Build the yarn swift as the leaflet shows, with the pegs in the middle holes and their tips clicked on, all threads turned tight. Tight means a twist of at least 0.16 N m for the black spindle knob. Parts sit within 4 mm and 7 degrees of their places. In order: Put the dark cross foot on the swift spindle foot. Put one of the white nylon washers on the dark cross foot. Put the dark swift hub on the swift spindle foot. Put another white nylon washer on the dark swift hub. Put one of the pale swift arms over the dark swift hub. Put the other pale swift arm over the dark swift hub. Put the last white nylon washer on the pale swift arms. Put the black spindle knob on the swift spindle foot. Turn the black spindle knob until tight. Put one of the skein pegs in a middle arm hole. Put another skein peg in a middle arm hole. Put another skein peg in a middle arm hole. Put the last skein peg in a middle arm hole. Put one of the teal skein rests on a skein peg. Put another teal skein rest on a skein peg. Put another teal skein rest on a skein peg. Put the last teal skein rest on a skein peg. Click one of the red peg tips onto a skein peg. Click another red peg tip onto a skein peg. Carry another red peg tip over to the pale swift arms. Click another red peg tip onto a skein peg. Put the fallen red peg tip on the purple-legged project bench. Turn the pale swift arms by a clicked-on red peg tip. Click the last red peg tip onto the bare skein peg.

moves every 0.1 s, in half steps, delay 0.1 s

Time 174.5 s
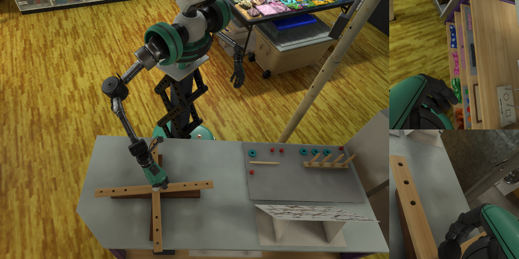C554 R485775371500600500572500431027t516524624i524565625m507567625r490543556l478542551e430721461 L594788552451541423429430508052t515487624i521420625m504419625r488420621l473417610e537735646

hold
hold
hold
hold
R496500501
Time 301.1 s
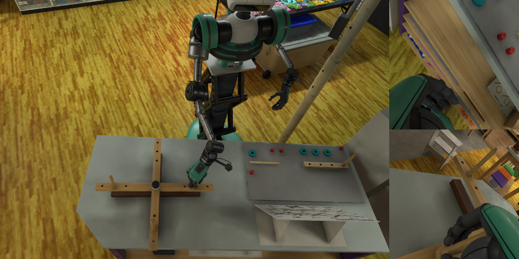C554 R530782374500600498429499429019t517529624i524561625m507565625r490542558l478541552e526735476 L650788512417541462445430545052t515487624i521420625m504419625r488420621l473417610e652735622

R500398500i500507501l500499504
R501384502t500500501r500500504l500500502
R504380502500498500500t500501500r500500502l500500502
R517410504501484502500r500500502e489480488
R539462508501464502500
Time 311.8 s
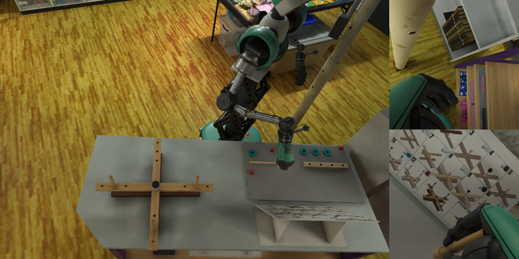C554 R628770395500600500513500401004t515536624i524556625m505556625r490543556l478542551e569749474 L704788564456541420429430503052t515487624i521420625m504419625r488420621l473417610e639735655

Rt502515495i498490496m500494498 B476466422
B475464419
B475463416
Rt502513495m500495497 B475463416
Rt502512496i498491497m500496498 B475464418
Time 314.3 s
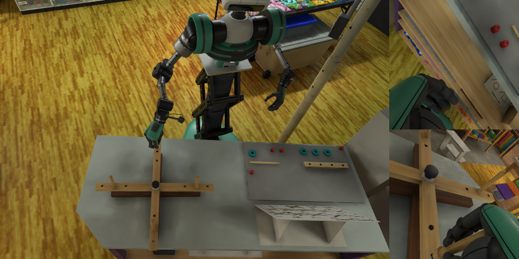C554 R479777422500600499450499413005t515536624i524555625m507556625r490543556l478542551e480750526 L643788510417541463445430545052t515487624i521420625m504419625r488420621l473417610e647735620

hold
hold
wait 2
R503498500
hold
hold
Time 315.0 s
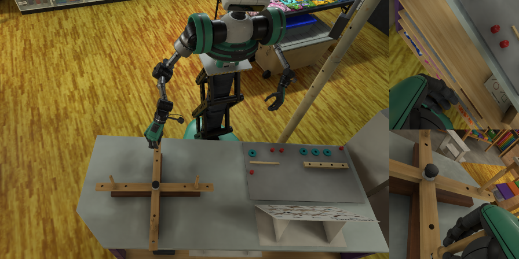C554 R479777422500600499450499413005t516536624i524555625m507556625r490543556l478542551e480750526 L643788510417541463445430545052t515487624i521420625m504419625r488420621l473417610e647735620

hold
R499500498
R499504498
R500506500
R501508502
R501510502497500500500
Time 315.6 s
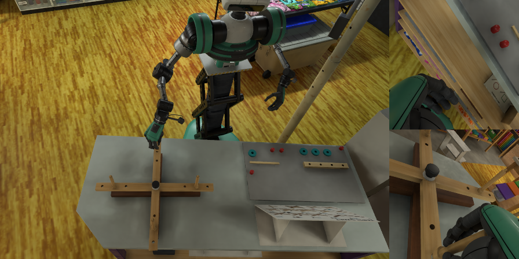C554 R479778422500600499450499413005t516536624i524555625m507556625r490543556l478542551e480750526 L643788510417541463445430545052t515487624i521420625m504419625r488420621l473417610e647735620

R500512503
R500510503494500500500
R498510504493500501500
R500512506492500499500
R501512504492500499500
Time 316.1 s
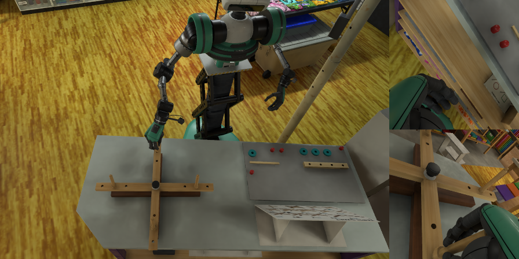C554 R479780422500600496450496413005t516536624i524555625m507556625r490543556l478542551e481751529 L643788510417541463445430545052t515487624i521420625m504419625r488420621l473417610e647735620

R501514504494500500500
R500512503494500500500
R500512503494500500500
R498512501
R500514500
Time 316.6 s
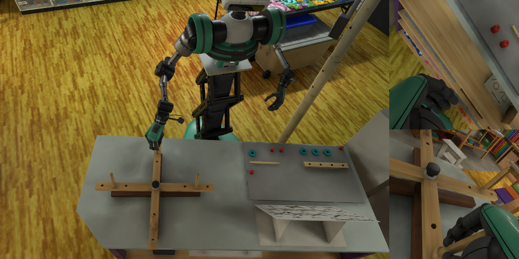C554 R479783423500599490450491414005t516536624i524555625m507556625r490543556l478542551e483753533 L643788510417541463445430545052t515487624i521420625m504419625r488420621l473417610e647735620

R500516500
R500518497t502515495m499495497
R500522497t502516494m499494497
R500524497t502517494
R500526497t502518493m500495498
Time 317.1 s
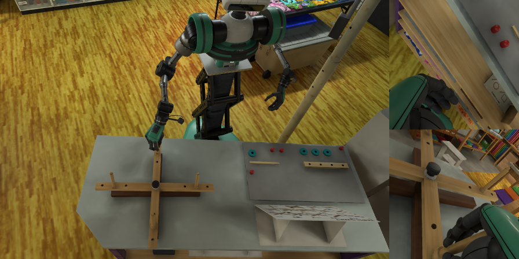C554 R479784423500599488451490414004t516535624i524554625m506555624r490543556l478542551e483753533 L644788510417541463445430545052t515487624i521420625m504419625r488420621l473417610e647735620

R500530497i498491496
R499502498i498491497m500494497
hold
Rt501518494
R500506497500500500500
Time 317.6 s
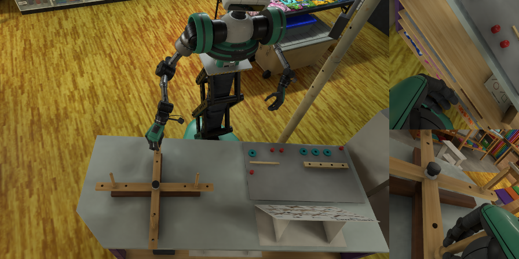C554 R479785422500599489450491414004t516535624i524554625m506555624r490543556l478542551e483753533 L644788510417541463445430545052t515487624i521420625m504419625r488420621l473417610e647735620

hold
hold
R501496502503500500500
R501488502506500500500t502516494i498492497m500494497
R500482497508500501500t501514495i498493497m500494497
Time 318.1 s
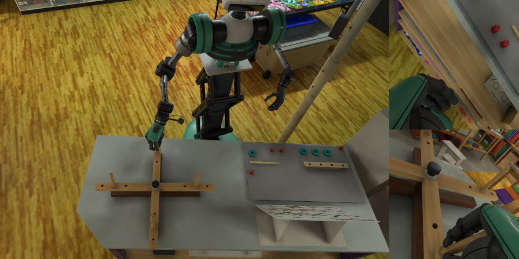C554 R479784423500599489451491414004t515536624i524554625m506555624r490543556l478542551e483753533 L644788510417541463445430545052t515487624i521420625m504419625r488420621l473417610e647735620

R500478494511500501500t501513495m500495497
R500476494513500499500t501512496m500495498
R500478494511500501500
R500480494t502515495i498492497m500494497
R500482497503500500500i498491497
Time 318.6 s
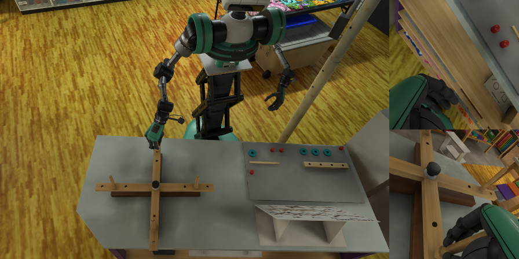C554 R479779422500600498450499413005t515536624i524555625m506555625r490543556l478542551e481751527 L643788510417541463445430545052t515487624i521420625m504419625r488420621l473417610e647735620

R500488500
R500492500
hold
Rt501513496i498493497
Rt501512496m500495498
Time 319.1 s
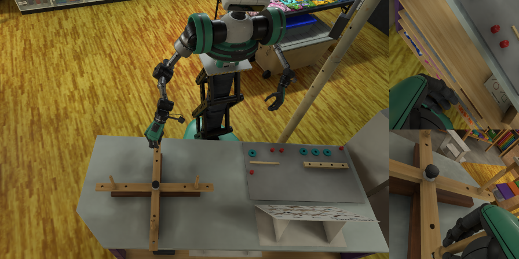C554 R479776422500600500450500413005t516535624i524554625m506555624r490543556l478542551e481751525 L643788510417541463445430545052t515487624i521420625m504419625r488420621l473417610e647735620

hold
Rt501512496m500496498
hold
hold
R498500501
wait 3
R502502499
R500506497
R499510496
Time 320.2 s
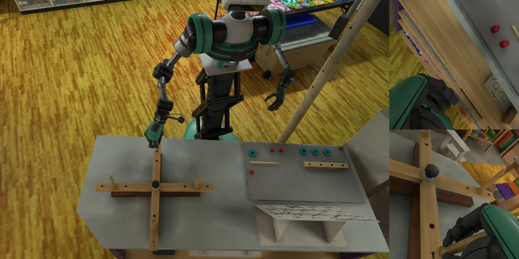C554 R479777422500600500450500413005t516535624i524555625m506555625r490543556l478542551e481751526 L643788510417541463445430545052t515487624i521420625m504419625r488420621l473417610e647735620

R499510498501500502500
R500512500
R500512500500500500500
R500512503497500500500
R498510504494500500500
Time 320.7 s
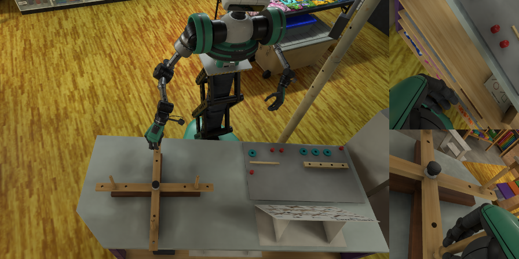C554 R479780421499600500451500413005t516535624i524555625m506555625r490543556l478542551e481751526 L643788510417541463445430545052t515487624i521420625m504419625r488420621l473417610e647735620

R500510506492500499500
R501512504492500499500
R501512504493500501500t502513496m500495498
R500512503494500500500
R500512503494500500500
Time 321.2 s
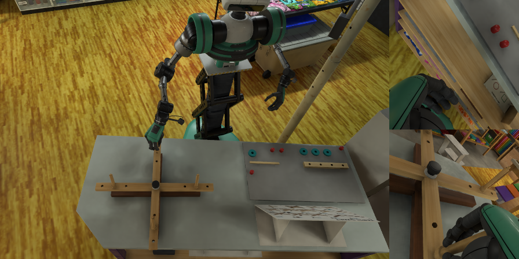C554 R479782422500600494451495413005t516535624i524555625m506555624r490543556l478542551e482752530 L643788510417541463445430545052t515487624i521420625m504419625r488420621l473417610e647735620

R500512503494500500500
R501512502
R500514500497500500500
R500516500t502512496m500496498
R499520498
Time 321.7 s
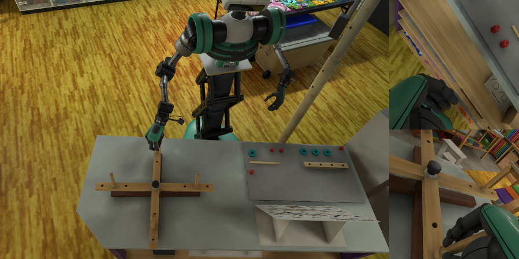C554 R479785423500599489451491414005t516535624i524554625m506555624r490543556l478542551e484753533 L644788510417541463445430545052t515487624i521420625m504419625r488420621l473417610e647735620

R500522497
R500524497
R500528497t502516494i498493497m500496498
R499502496500500500500t502518494i498492497m500495498
R499500498502500499500t501518494i498493498
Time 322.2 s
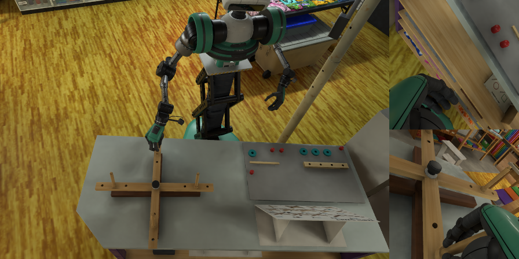C554 R479786422500599489451490414005t516534624i524553624m506554624r490543556l478542551e484753533 L644788511417541463445430546052t515487624i521420625m504419625r488420621l473417610e647735620

Ri498493497m500494497
hold
hold
hold
R500502500506500500500
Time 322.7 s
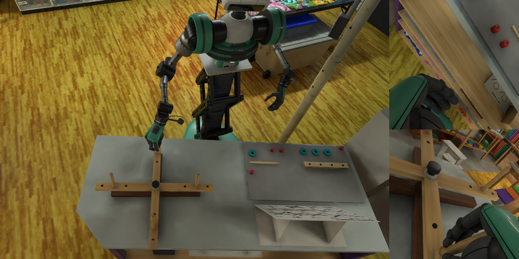C554 R479785422500599489451491414005t516535624i524554625m506555624r490543556l478542551e484753533 L644788510417541463445430545052t515487624i521420625m504419625r488420621l473417610e647735620

R500496500510500502500
R500490497513500502500t501515494
R500484494513500499500
R499476493511500501500
R499476493511500501500t501516495
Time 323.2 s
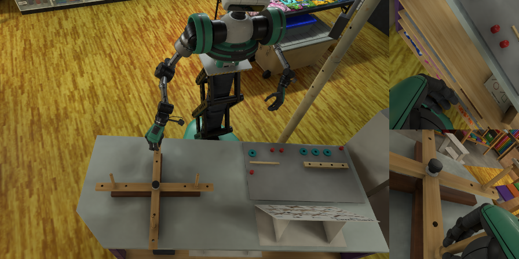C554 R479783422500600497451497413005t516535624i524554625m506555624r490543556l478542551e483752529 L643788510417541463445430545052t515487624i521420625m504419625r488420621l473417610e647735620

R499480496t501518494i497491497m500493497
R500484497
R500488500m500492496
R500490500t501515495i498492497m500493497
Rt501513495m500494497
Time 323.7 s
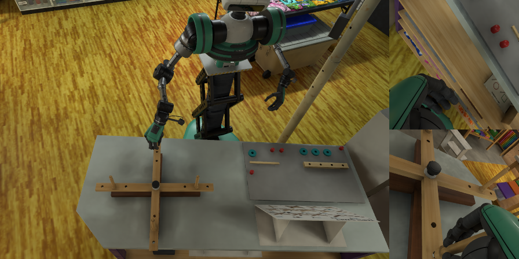C554 R479778421499600502451501413005t516535624i523555625m506555624r490543556l478542551e481751525 L643788510417541463445430545052t515487624i521420625m504419625r488420621l473417610e647735620

R500498500t501512496i499493497m500495497
Rt500511497i499494498m500496498
hold
Rt500512496i498494498m499495498
R497502500500500497500
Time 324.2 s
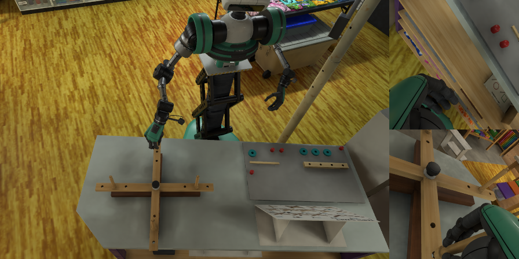C554 R479778422499600502451501413005t516535624i524555625m506555624r490543556l478542551e481751525 L643788510417541463445430545052t515487624i521420625m504419625r488420621l473417610e647735620

R497504500500500494500t500510497i498495498m500496498
R497506500t501509497
R500508500t501508497
R501510502497500500500m500497498
R500512503494500500500t500510497m500496498
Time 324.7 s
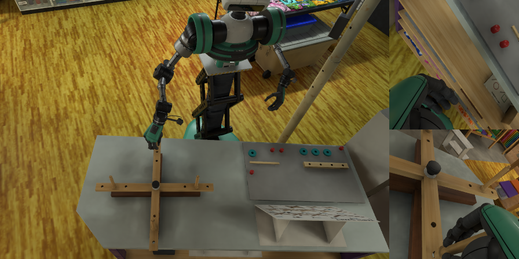C554 R478779421502600502451502413006t516534624i524555625m506555624r490543556l478542551e482751525 L643788510417541463445430545052t515487624i521420625m504419625r488420621l473417610e647735620

R501512504493500498500t501514495i498493497m500495497
R501512504493500498500t501518493i498491496m500493496
R501510504493500501500
R498512504493500501500m499492496
R498512504493500501500
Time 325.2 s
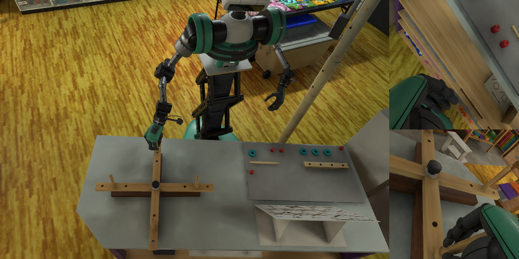C554 R479782422502600496451497413005t516535624i524554625m506555624r490543556l478542551e483753530 L643788510417541463445430545052t515487624i521420625m504419625r488420621l473417610e647735620

R498512504494500500500t501518494
R501512502
R502512499497500500500
R502512499
R500514500
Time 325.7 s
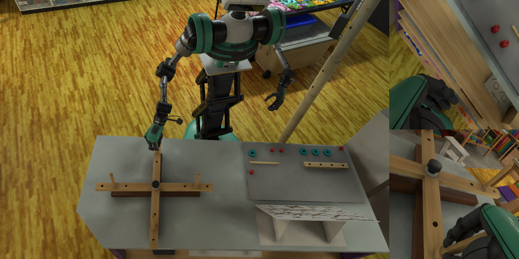C554 R478785423502600491451494413004t516535624i524554625m505554624r490543556l478542551e484753532 L643788510417541463445430545052t515487624i521420625m504419625r488420621l473417610e647735620

R499518498t501517494m500494497
R500522497
R500524497
R500526497t502518494
R499530496t502519493
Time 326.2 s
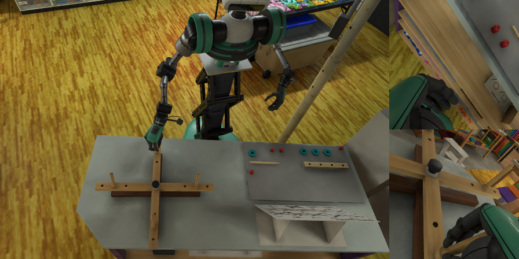C554 R478786423502600491451493413004t516535624i524554624m505554623r490543556l478542551e484754532 L644788511417541463445430546052t515487624i521420625m504419625r488420621l473417610e647735620

R499534496
R498504494500500500500
R499502498503500500500
hold
hold
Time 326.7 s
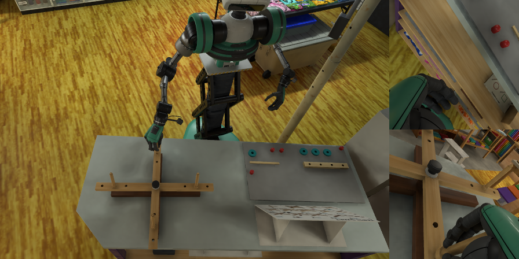C554 R478785422502600491451493413004t516534624i524553624m505553623r490543556l478542551e484754532 L644788510417541463445430545052t515487624i521420625m504419625r488420621l473417610e647735620

hold
hold
R500500500504502499500
R499490498507502499500
R499484496510502499500
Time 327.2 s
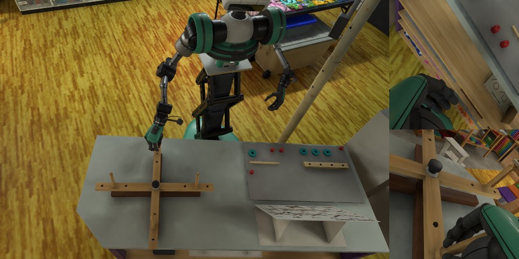C554 R479785423502600493450495413004t516535624i524554625m505554623r490543556l478542551e484753531 L644788510417541463445430545052t515487624i521420625m504419625r488420621l473417610e647735620

R499480493511500501500
R500476494511500501500
R500476494511500501500
R502480496
R500484497
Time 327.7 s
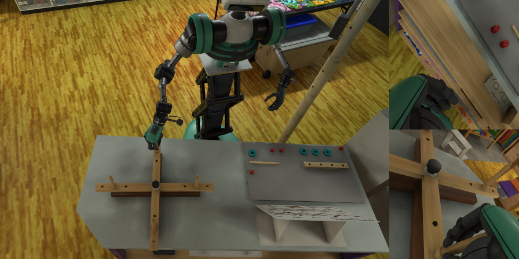C554 R478780422502600501450502413004t516535624i524554625m505554624r490543556l478542551e482752525 L643788510417541463445430545052t515487624i521420625m504419625r488420621l473417610e647735620

R500488500
R500492500
hold
R500498500
hold
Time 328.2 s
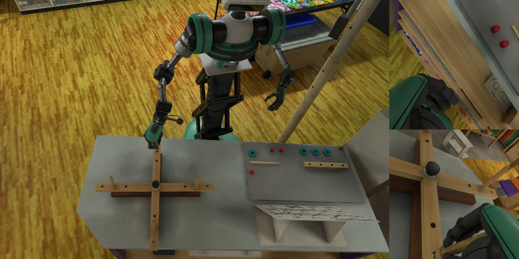C554 R478778421502600502450503413004t516535624i524554625m505554624r490543556l478542551e482751524 L643788510417541463445430545052t515487624i521420625m504419625r488420621l473417610e647735620

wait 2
R499504498502498499500t501518494i498491497m501493497
R499508498
R500510500
R501512502497500500500t500516495i498492497m500494497
R500512503494500500500t500513495i498494497m499495497
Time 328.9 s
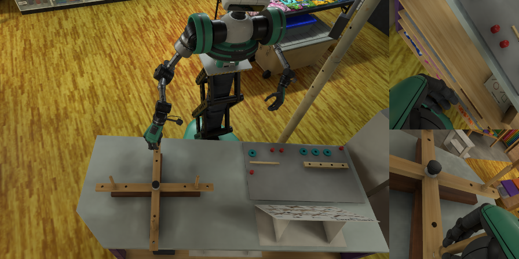C554 R478780421503600502451503413005t516535624i524554625m506554624r490543556l478542551e482751524 L643788510417541463445430545052t515487624i521420625m504419625r488420621l473417610e647735620

R498510504494500500500t500509497i498495498m499496498
R498510504494500500500t500508498i498496499m500497499
R501510504493500501500t500509497i498495498m500496498
R501512504492500499500t500513496i498493497m500495497
R501512504493500498500t500511497i499495498m500496498
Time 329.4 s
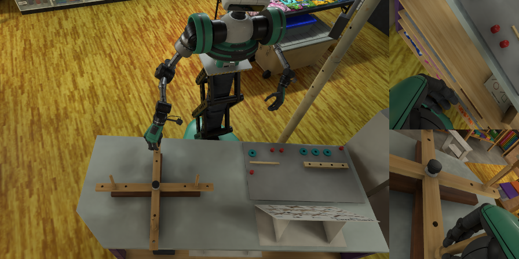C554 R478782422503600496451498413005t516534624i524554625m506554624r490543556l478542551e483753529 L643788510417541463445430545052t515487624i521420625m504419625r488420621l473417610e647735620

R500512503494500500500t500511496i499494498
R500510503494500500500t501513496i498494498m500495498
R501512502t501512496
R500514500
R500514497
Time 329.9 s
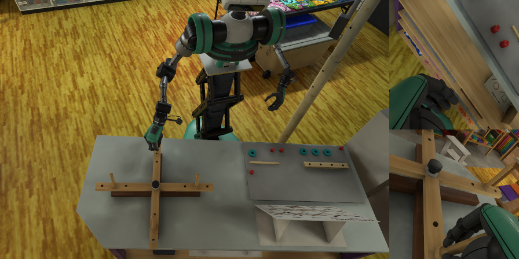C554 R478785422504600493451495413005t516534624i523554625m506554624r490543556l478542551e484754531 L643788510417541463445430545052t515487624i521420625m504419625r488420621l473417610e647735620

R499516498
R502518499
R502522499
R500524497t501514496m500496498
R499528498t501515495
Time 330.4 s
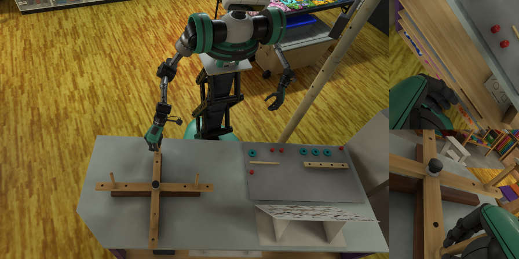C554 R478786422503600492451495413005t516533624i523554625m506553623r490543556l478542551e485754531 L644788510417541463445430545052t515487624i521420625m504419625r488420621l473417610e647735620

R499532498t501516495m500497499
R500534497
R500538497t501518494i499494497m500497499
R500540497t501517494
R499542496i499494498
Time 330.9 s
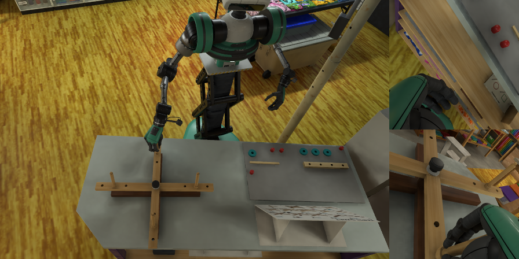C554 R479788422504600492451495413005t515532625i523552624m506553623r490543556l478542551e485754531 L644788511417541463445430546052t515487624i521420625m504419625r488420621l473417610e647735620

R498540494t502520493i499495498m500496498
R498504494500500500500t502523492i499495498m500496498
hold
hold
Rm500494497
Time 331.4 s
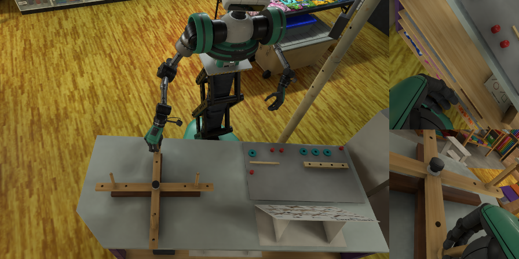C554 R478787422504600492451495413005t515531625i523551623m506553623r490543556l478542551e485754531 L643788510417541463445430545052t515487624i521420625m504419625r488420621l473417610e647735620

hold
hold
hold
R499514496t502521493
R499516496
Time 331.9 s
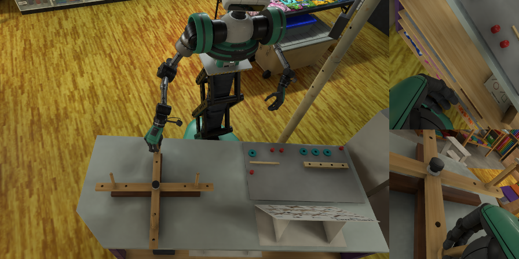C554 R478787422503600492451494413006t515532625i523551623m506553623r490543556l478542551e485754531 L644788510417541463445430545052t515487624i521420625m504419625r488420621l473417610e647735620

R499520496
R500522497
R500526497
R499530496
R499532496i499496499m500496498
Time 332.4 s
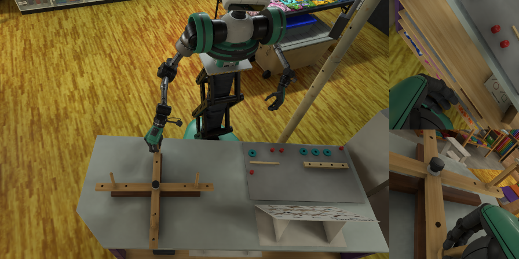C554 R478788422503600491451494413006t515531625i523550623m506553623r490543556l478542551e486754531 L644788511417541463445430546052t515487624i521420625m504419625r488420621l473417610e647735620

R499534496
R499538496
R499542496
R500544497
R496506493500500500500
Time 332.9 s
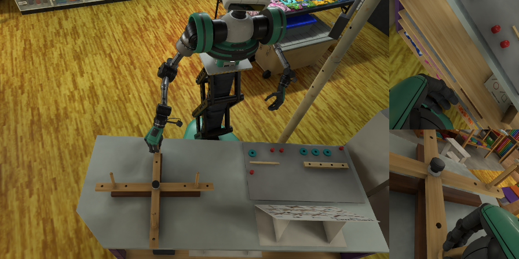C554 R479788421503599490451493413006t514530625i523549623m506553623r490543556l478542551e486754531 L644788511417541463445430546052t515487624i521420625m504419625r488420621l473417610e647735620

hold
Rt503521493i499498499
hold
hold
hold
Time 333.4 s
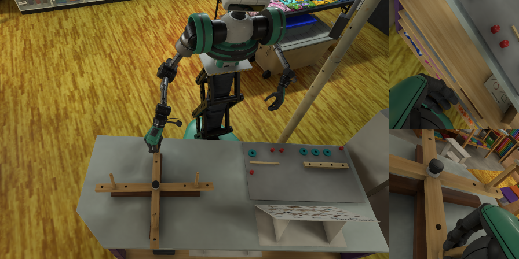C554 R478787421503599491451493413006t514531625i523550623m506554623r490543556l478542551e486754531 L644788510417541463445430545052t515487624i521420625m504419625r488420621l473417610e647735620

hold
hold
R499516496
R499520496
R499522496
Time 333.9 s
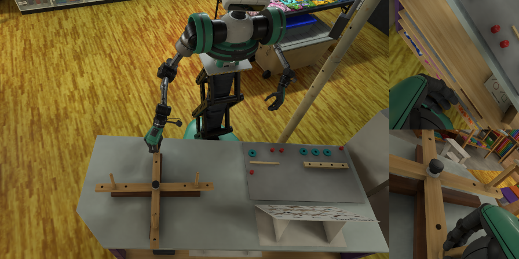C554 R478787421503599490451493413006t514531625i523549623m506554623r490543556l478542551e486754531 L644788510417541463445430545052t515487624i521420625m504419625r488420621l473417610e647735620

R499526496
R499530496
R499532496
R499536496t504523492i499497499m499495498
R499538496
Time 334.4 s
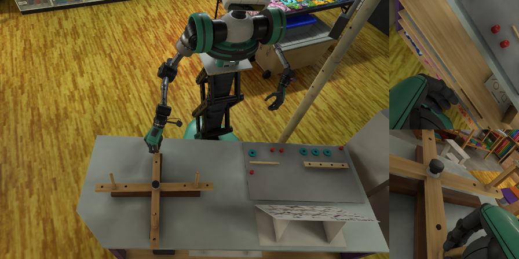C554 R478788420503599489451492413006t513531625i522549623m506553623r490543556l478542551e486754531 L644788511417541463445430546052t515487624i521420625m504419625r488420621l473417610e647735620

R499542496
R499546496
R499548496
R496506493502500499500
hold
